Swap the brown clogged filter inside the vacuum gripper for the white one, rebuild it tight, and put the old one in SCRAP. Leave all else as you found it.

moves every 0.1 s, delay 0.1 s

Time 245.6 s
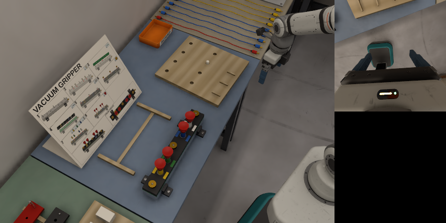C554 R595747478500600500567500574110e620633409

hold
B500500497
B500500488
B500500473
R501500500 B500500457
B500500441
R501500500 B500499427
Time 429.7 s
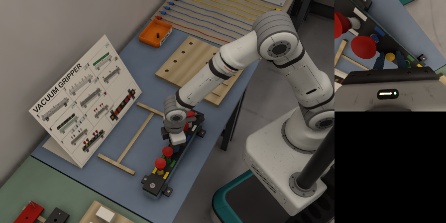C554 R503774413500600500533500406033e563645418

R500500500500446499500
R500500500500443500500
R500500500500442500500
R500500500500442500500
R500500500500442500500
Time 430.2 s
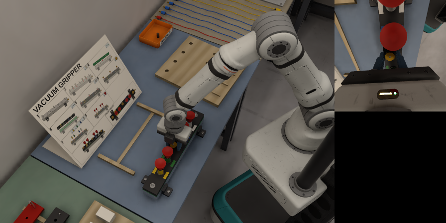C554 R503774413500600500597500475033e563645418

R500500500500443500500
R500499500500443500500
R500499500500442500500
R500500500500442500500
R500500500500443500500
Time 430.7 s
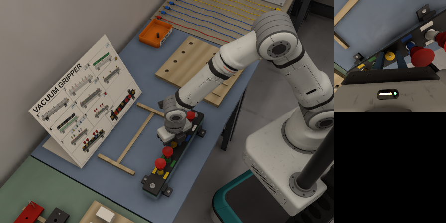C554 R502774413500600500570500571033e563645418

R500500500500443500500
R500499500500442500500
R500500500501442500500
R500500500501443500500
R500500499500443500500
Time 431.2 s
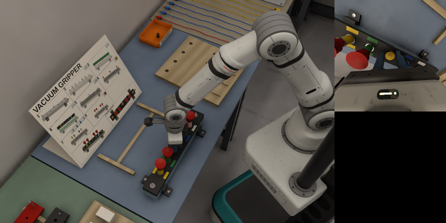C554 R502774413500600500474500596033e563645418

R500500500500442500500
R500500500500442500500
R500500500501443500500
R500499500501443500500
R500499500500442500500
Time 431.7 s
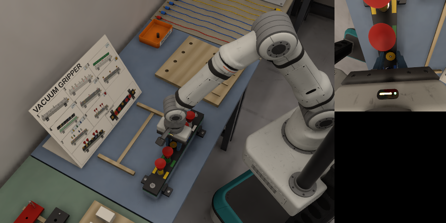C554 R502774413500600500403500526033e563645418

R500500500500442500500
R500500500500443500500
R501500500500443500500
R500499500500444500500
R500500500500461500500
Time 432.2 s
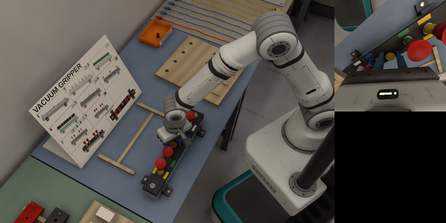C554 R503774413500600500429500429033e563645418

R500500500500483500500
hold
R500499500500500500489
hold
hold
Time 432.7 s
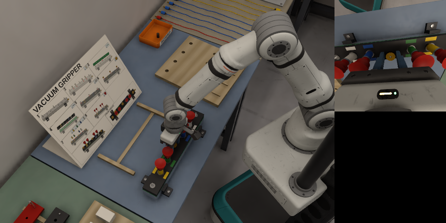C554 R502774413500600500449500414026e563645418

hold
R500500500500502500500
R500500500500519500500
R500500500500541500500
R500500500500554500500
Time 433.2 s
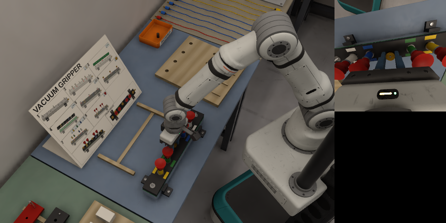C554 R502774413500600500434500425025e563645418

R500500501500557500500
R501500501500557500500
R501500501500558500500
R501500501500558500500
R501500501500558500500
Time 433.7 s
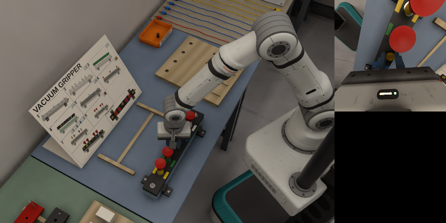C554 R502774413500600500402500519025e563645418

R501500501500557500500
R502500501500557500500
R502500501500558500500
R502500501500558500500
R502500500500558499500
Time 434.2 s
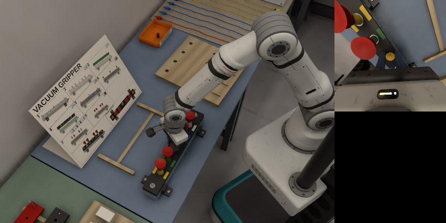C554 R502774413499600500467500594025e563645418

R502500500500558499500
R502500500500557500500
R502500500500557500500
R502500499499558500500
R502500499499558500500
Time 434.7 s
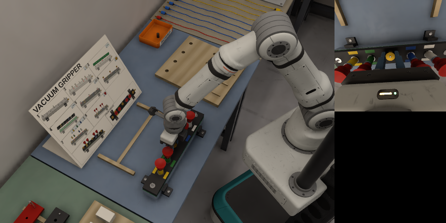C554 R502774413500600501565500576025e563645418

R502500499499557500500
R502500499499557500500
R502500499500558500500
R501500499500558500500
R501500499500557500500
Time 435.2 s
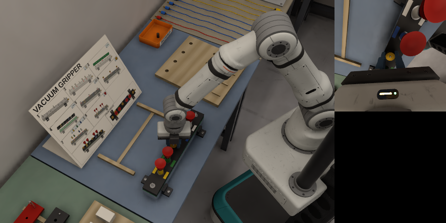C554 R502774413500600500596500471025e563645418

R501500499499557500500
R501500499499558500500
R501500499500557500500
R500500499500539500500
R500500499500516500500
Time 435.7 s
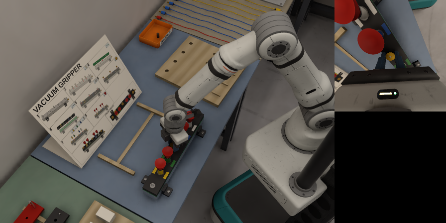C554 R502774413500600500536500407025e563645418

R500500500500503500500
hold
R500500500500500500510
R500500500500500500508
hold
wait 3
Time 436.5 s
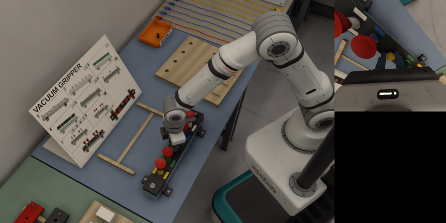C554 R502774413500600500530500404027e563645418

R500500500500498500500
R500500500500481500500
R500500500500459500500
R500500500500446500500
R500500500500443500500
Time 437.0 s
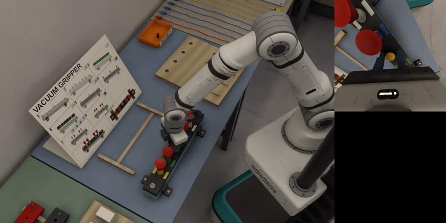C554 R502774413500600500563500423033e563645418

R500500500500443500500
R500500500500443500500
R501499500500442500500
R501499500500442500500
R500500500500442500500
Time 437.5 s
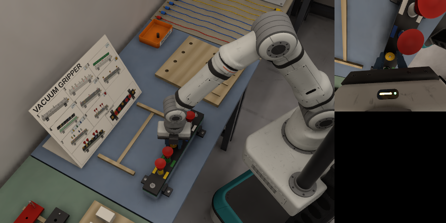C554 R503774413500600500599500516033e563645418

R500500500500443500500
R500500500500443500500
R500500500500442500500
R500500500501442500500
R500500500501443500500
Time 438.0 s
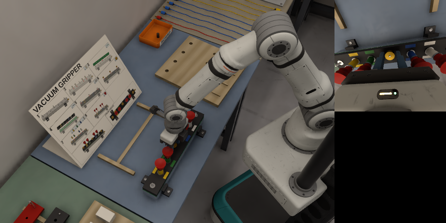C554 R502774413500600500535501594033e563645418

R500499499500443500500
R500500500500442499500
R500500500500442500500
R500500500500442500500
R500499500500443500500
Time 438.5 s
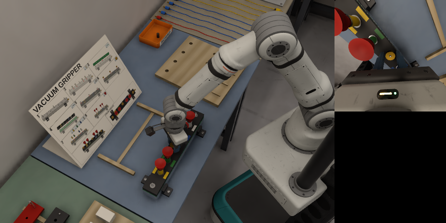C554 R502774413500600500437500577033e563645418

R500500500501443500500
R500500500500443500500
R500500500500442500500
R500500500500442500500
R500500500500442500500
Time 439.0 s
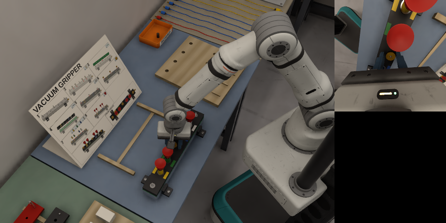C554 R502774413500600500401500484033e563645418

R500500500500443500500
R500499500500444500500
R500500500500461500500
R500500500500483500500
hold
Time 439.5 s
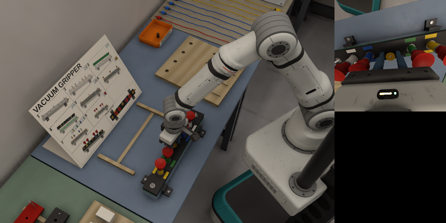C554 R502774413500600500448500414033e563646418

R500499500500500501489
hold
hold
hold
R500500500500502499500
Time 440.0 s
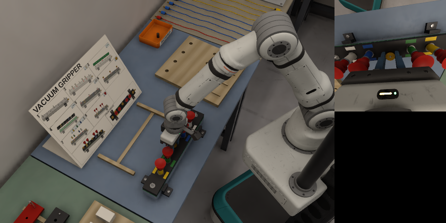C554 R502774413500600500449500414025e563645418

R500500500500519499500
R500500500500541500500
R500500500500554500500
R501500500500557500500
R501500501500558500500
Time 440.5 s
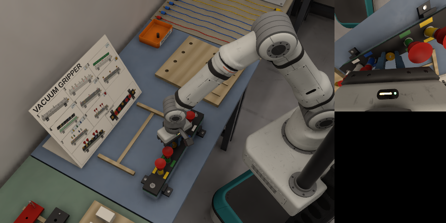C554 R502774413500600500410500457025e563645418

R501500501500558500500
R501500501500558500500
R501500501500558500500
R501500501500557500500
R502500501500557500500
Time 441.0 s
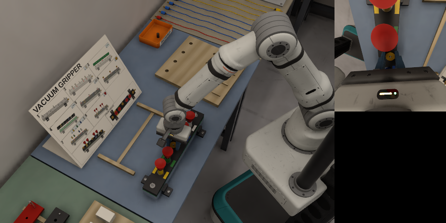C554 R502774413500600500418500557025e563645418

R502500501500558500500
R502500500500558500500
R502500500500558500500
R502500500500558500500
R502500500500557500500
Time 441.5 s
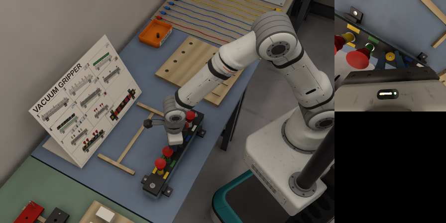C554 R502774413499600500509500600025e563645418

R502500500499557500500
R502500499499558500500
R502500499499558500500
R502500499499557500500
R502500499499557500500
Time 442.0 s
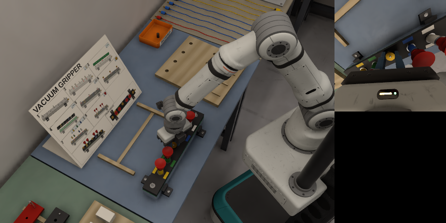C554 R502774413499600500594500533025e563645418

R502500499499558500500
R501500499499558500500
R501500499499558500500
R501500499500558500500
R501500499500557500500
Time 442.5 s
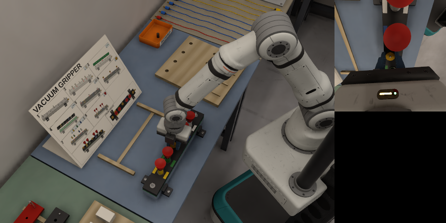C554 R502774413500600500582500443025e563645418

R501500499499556500500
R501500499499539500500
R501500499500517500500
hold
hold
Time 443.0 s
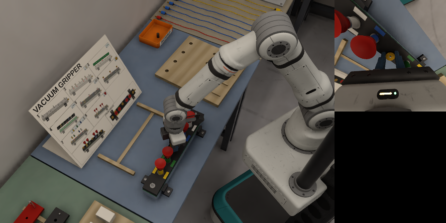C554 R502774413500600500529500404025e563645418

R501500500500499500510
R501500500500499500508
hold
R500500500
R499500500500499500500
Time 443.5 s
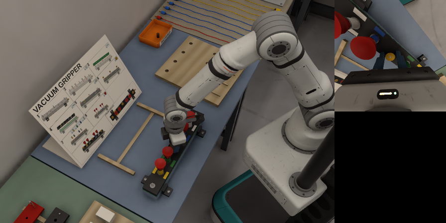C554 R503774413500600500530500405033e563645418

R500500500500482499500
R500500500500460499500
R500500500500447500500
R500500500500444500500
R500499500500444500500
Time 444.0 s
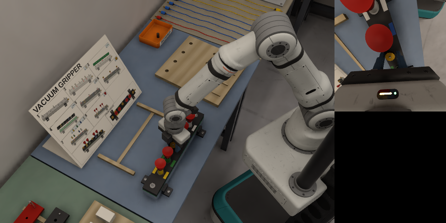C554 R503774413500600500583500444033e563646418

R500499500500444500500
R500500500500444500500
R500500500500444500500
R500500500500444500500
R500500500500444500500
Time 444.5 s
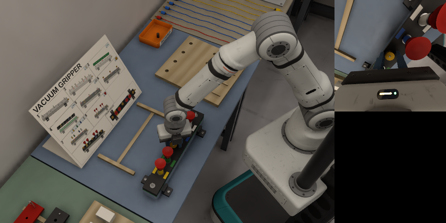C554 R502774413500600500591500542033e563645418

R500500500500444500500
R500500500500444500500
R500500500500444500500
R500500500501444500500
R500500500501443500500
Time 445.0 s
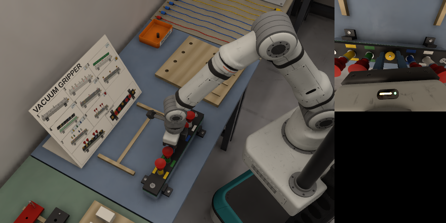C554 R502774413500600500512500599033e563645418

R500499499500443499500
R500499500500444499500
R500500500500444500500
R500500500500444500500
R500500500500446500500
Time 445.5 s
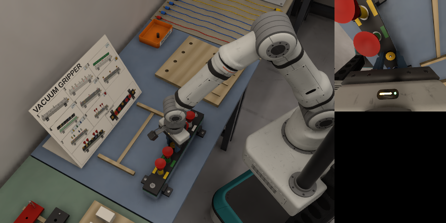C554 R502774413500600500421500562033e563646418

R500500500500462500500
hold
R500500500500497500500
R500500500500500500467
hold
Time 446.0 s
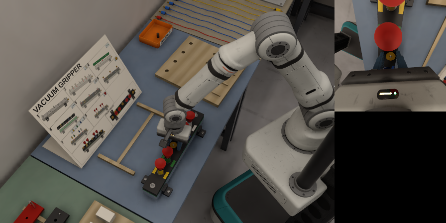C554 R502774413500600500405501532033e563646418

hold
hold
R501499500500501500500
R501499500500517500500
R501499500500537500500
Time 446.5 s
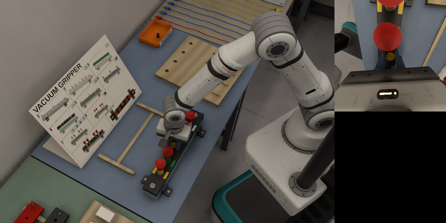C554 R502774413500600500409500540024e563646418

R501500500500549500500
R501500500500552500500
R501500500500552500500
R501500500500552500500
R501500500500553500500
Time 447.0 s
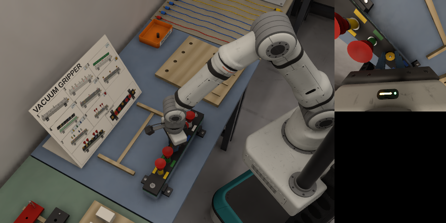C554 R502774413500600500476500597024e563646418

R501500500500553500500
R501500500500552500500
R501500500500552500500
R501500500500552500500
R501500500500552500500
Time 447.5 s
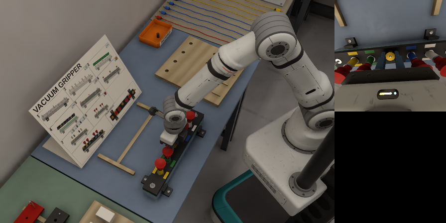C554 R502774413500600500565500576024e563646418

R501500500500552500500
R501500500500552500500
R501500500500552500500
R501500500500553500500
R501500500500553500500
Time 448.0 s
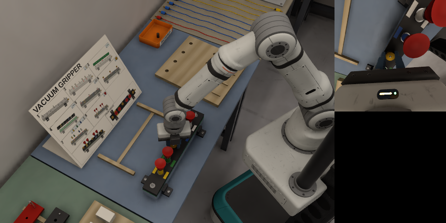C554 R502775413500600500600500492024e563646418

R501500500500551500500
R501500500500536500500
hold
R501500500500505500500
hold
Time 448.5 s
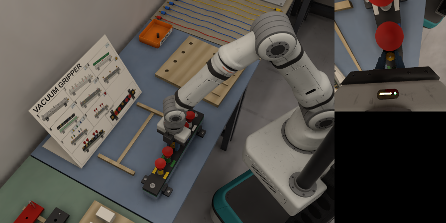C554 R502775413500600500584500445024e563646418

hold
R501500500500501500510
hold
hold
hold
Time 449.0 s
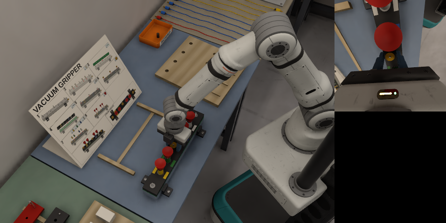C554 R502775413500600500583500445034e563646418

hold
hold
R500493500
R500484500500499500500
R500470500500495500500
R501459501500489500500
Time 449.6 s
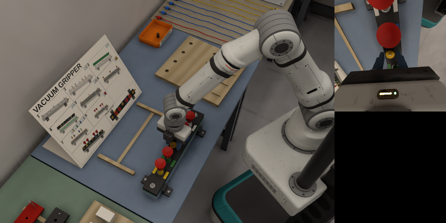C554 R502768413500600500585500447034e567643418

R504453509500483500500
R510457521500479500506
R516473535500479500500
R521489545500481499500
R523499550500482499500
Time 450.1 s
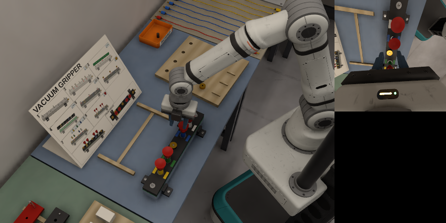C554 R509751426500600499598500478040e582635424

R524502551501483500500
R524504551501483500500
R524506551501483500500
R523508551501483499500
R524510551501483499500
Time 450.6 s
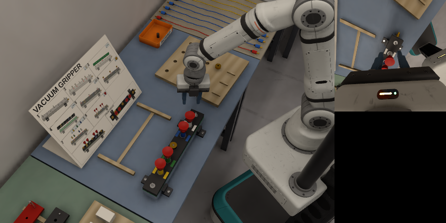C554 R521753453500600500600500510040e588633433

R523511551500483500500
R523513551500483500500
R523513550501483500500
R523513550501483499500
R524513550501483499500
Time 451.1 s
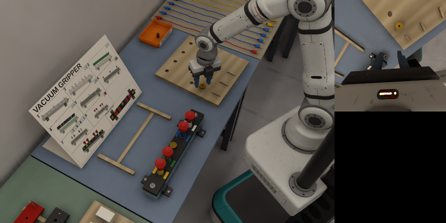C554 R533759479500600499592501540040e588635444

R523513551501483500500
R523513550501483500500
R523513550501483500500
R523513551501482500500
R523514550501483499500
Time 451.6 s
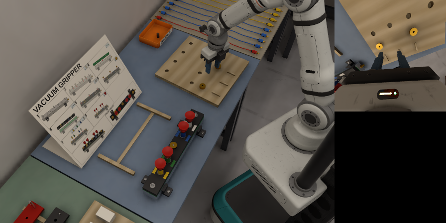C554 R545766505499600499575501567040e588640459

R521516546501483499500
R518519540501484500500
R511518526501488500500
R505515513501492500500
R501509503
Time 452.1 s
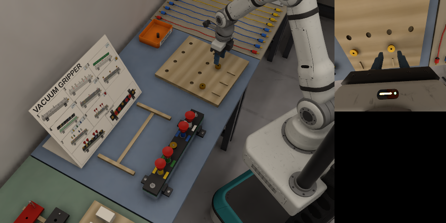C554 R553774522500600500556500583040e588646472

hold
hold
R500500500
hold
R500505500
R500511500
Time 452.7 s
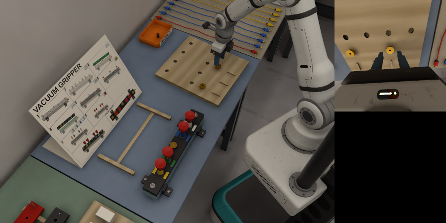C554 R553776522500600500556500583040e588647473

R500517500
R500519500
R500518500
R500514500
R500507500
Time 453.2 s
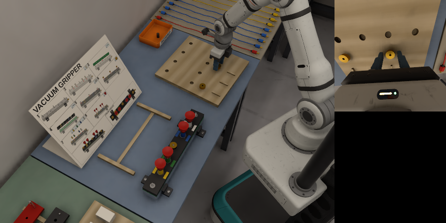C554 R553785523500600500556500583040e584652477

hold
hold
R500500500500500500460
hold
hold
hold
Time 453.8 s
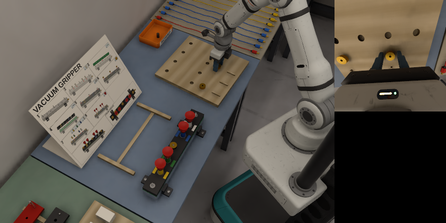C554 R553786523500600500556500583030e584652477

hold
hold
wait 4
R500494500500499500500
R500486499500495500500
R499475497500481500500
